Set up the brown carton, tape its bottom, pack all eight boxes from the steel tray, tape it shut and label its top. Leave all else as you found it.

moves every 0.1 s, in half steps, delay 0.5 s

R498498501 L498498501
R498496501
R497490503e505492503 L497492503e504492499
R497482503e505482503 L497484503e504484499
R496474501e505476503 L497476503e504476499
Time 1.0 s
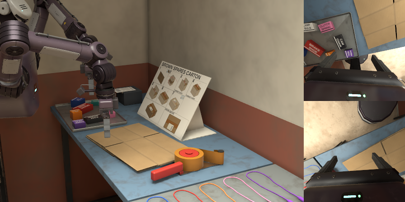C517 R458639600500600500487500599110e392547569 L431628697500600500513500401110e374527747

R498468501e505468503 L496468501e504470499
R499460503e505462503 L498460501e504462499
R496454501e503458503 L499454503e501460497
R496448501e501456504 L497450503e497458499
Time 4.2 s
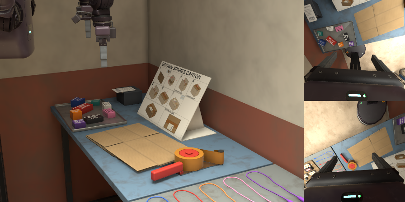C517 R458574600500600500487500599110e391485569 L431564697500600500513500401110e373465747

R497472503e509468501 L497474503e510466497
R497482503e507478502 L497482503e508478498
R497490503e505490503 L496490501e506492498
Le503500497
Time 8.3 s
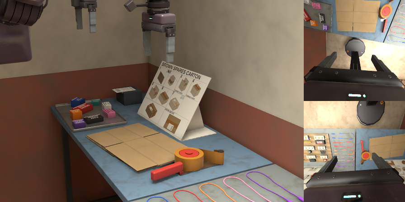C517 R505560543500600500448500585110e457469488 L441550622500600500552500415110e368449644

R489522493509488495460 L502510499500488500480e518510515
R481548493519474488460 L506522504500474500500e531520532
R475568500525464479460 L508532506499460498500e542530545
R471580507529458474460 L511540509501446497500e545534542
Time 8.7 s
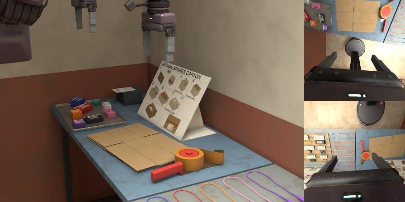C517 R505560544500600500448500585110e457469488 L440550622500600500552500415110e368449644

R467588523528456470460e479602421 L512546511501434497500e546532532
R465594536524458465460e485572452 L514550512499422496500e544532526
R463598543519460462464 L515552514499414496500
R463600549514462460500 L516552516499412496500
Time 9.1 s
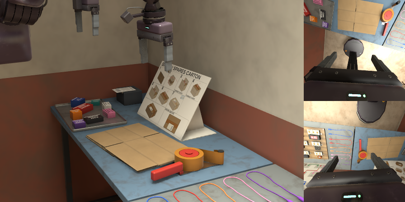C517 R503567543505599510437496577096e455474480 L442553622500600500564500423110e371451647

R464600551510466459500 L517550513499410496500
R465598549506470460500 L516550512499410496500
R468590544500474462500 L514548510499410496500
R469584539497478465500 L513546508497410497500
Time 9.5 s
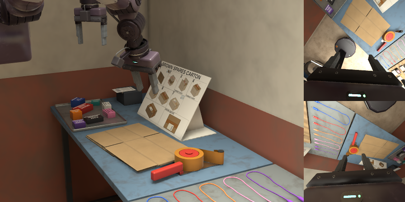C517 R496588548521591534414501551038e451494464 L446564624501600500594499467090e381458655

R470578537496480468500 L512544511497410497500e530542516
R470574539494482468500 L512544513497408497500e529542512
R471574541492482467500 L512546513497408497500e528546514
R470580545488482464500 L515546514496410495500e526548517
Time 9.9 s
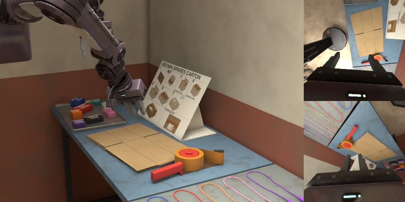C517 R489610561537580547408525529024e455511462 L450575627503600501594497535090e389467661

R467586548483482461500 L515546514496410495500e524548515
R460592553478480457500 L514546512496410495500
R455594556473478454500 L514544512496410495500
R451590558467478456500 L514544512497408497500
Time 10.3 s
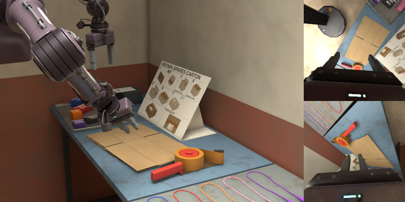C517 R483627570547572551413548514024e450541462 L454586629504600501548497587090e396476665

R456576552469482464500 L514546512494408496500
R464558539477488474500 L514546512494410496500e513550508
R476534522485494486500 L514544512494410496500e514548504
R487514506 L516544510494410496500e510548505
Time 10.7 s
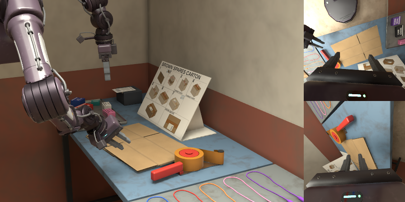C517 R475646582560563550430571493024e438569474 L458596632506600502481499598090e401487669

L515546508494410496500
L515546508496410495500
L516546512496410493500
L516546512494410494500
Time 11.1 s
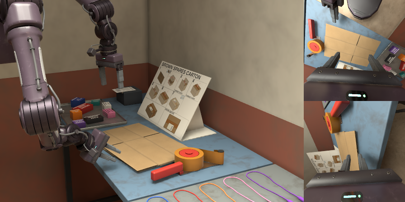C517 R466661593568557546451582470024e428586494 L461607635507600503422504562090e404499671

L514548512492410494500e505552496
L514548512494410494500e506550492
R497498499499500498500 L516548512494410494500e505554490
L516550512494410494500e506556486
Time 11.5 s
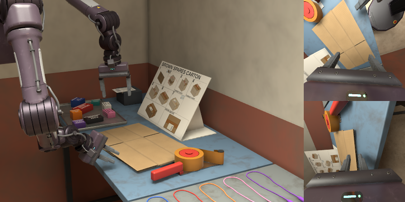C517 R466662593568557545452582469024e427587496 L465617637508600504400508497090e407511672

L516552512493410492500e505558484
L518552511491410492500e501556483
L519558513491410492500e503560476
L521560514493410492500e505560469
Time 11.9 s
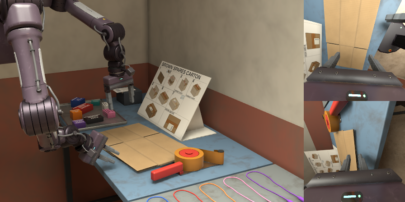C517 R466662593568557545452582469024e427587496 L470628640509599505426511433090e407523671

L521560512493416492500e506556465
L518558511493426492500e507548462
L513548508496444493500e507538464
L511534507497464497500e506530467
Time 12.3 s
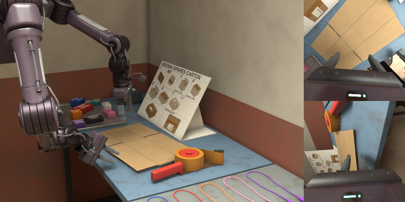C517 R466662593569557545452582469024e427587496 L474641643510599506487507401090e408535668

L506520504497480497500e505520477
L501506502499492498500
L497498499
hold
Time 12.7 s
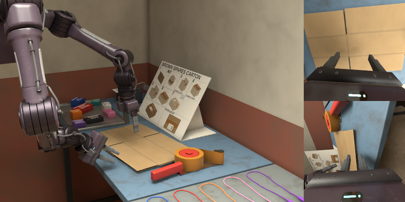C517 R466662593569557545452582469024e427587496 L479654646511599508546502411090e409547661

hold
hold
hold
L496496499
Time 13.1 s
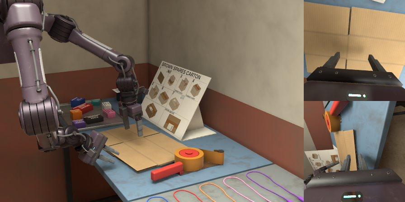C517 R466662593569557545452582469024e427587496 L480658647511599508558500419090e410551656

hold
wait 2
L501518496500502500500
L504538492500504500500
L504544492500504500500
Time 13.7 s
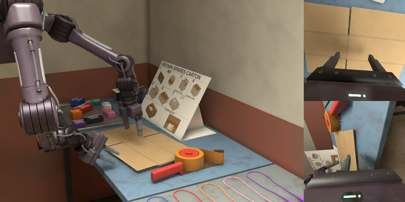C517 R466662593569557545452582469024e427587496 L480658647511599508558500418090e410551657

L501540496
L499534496
L497526499501502497500
L496512499
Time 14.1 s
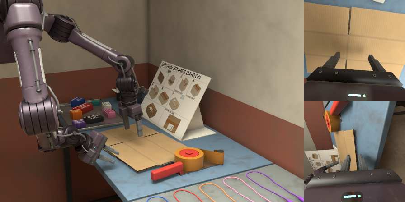C517 R466662593569557545452582469024e427587496 L480660646511599508558500418090e410552655

L492508502
L479508507
L464508512
L454508515499502503500
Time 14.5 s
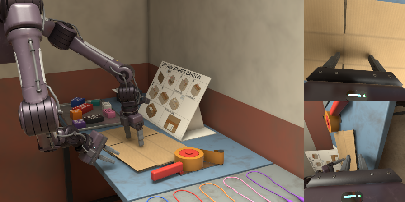C517 R466662593569557545452582469024e427587496 L481669645511599508556500417090e412557645

L456508514
L470508510
hold
L490508501
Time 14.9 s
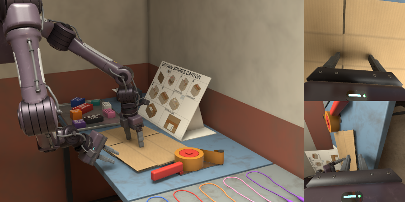C517 R466662593569557545452582469024e427587496 L481670645513599508556500417090e411558647

hold
R501500502
R506512504499500503500
R511524509497500503500
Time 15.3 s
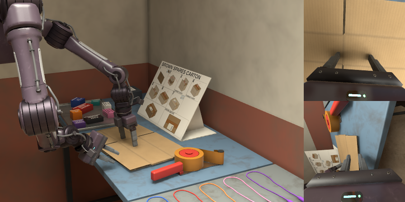C517 R466662593569557545452582469024e427587496 L475670647512599508555500416090e407557655

R516528512497500503500
R516526512497500505500
R516518510
R515508508500498500500
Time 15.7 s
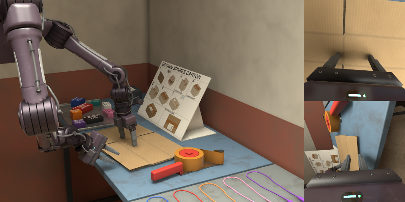C517 R466662593569557545452582469024e427587496 L475670647512599507555500416090e406557655

R513502508
R516502510
R514502510
R511502507
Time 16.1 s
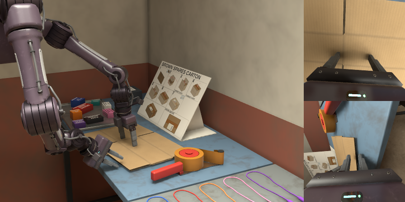C517 R470668595567560544450580467024e428588500 L475670647512599507555500416090e406557655

R506500506
R506498504501500497500
R506492504507500489500
R501486504513500481500
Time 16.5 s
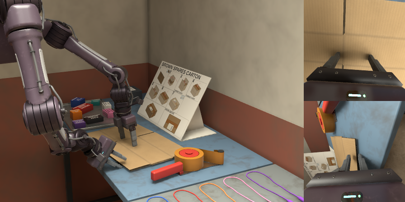C517 R472669597566560544450580467024e429588501 L475670647512599508555500416090e407557655

R499484503517500476500
R499486503519500473500
R501488504515500476500
R506492506513500481500
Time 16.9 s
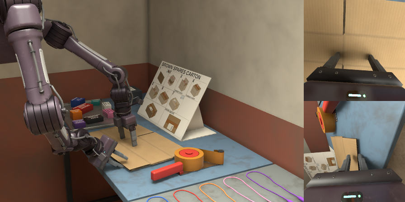C517 R473669597567560544450580467024e429588502 L474670647512599508555500416090e407557655

R514496510508500487500
R515496514506502492500
R511496509
hold
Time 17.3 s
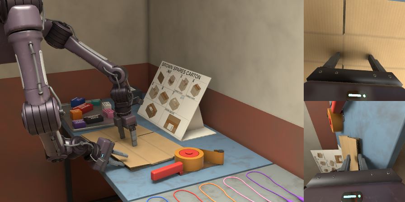C517 R474666598575543550464590476024e426590505 L475670648512599507555500417090e406557655

hold
hold
R501498502500500500476 L489508499501502502460
L489508499501502502460
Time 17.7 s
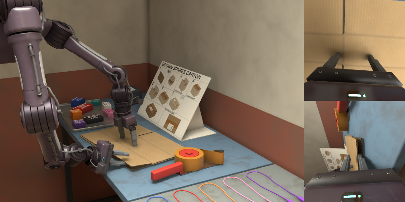C517 R476666599579531552474595483025e423592511 L475670648512599508555500417090e406557655

L489508499500502500460
L491508499500502500460
L493508498499500503468
hold
L495508497500500500500
hold
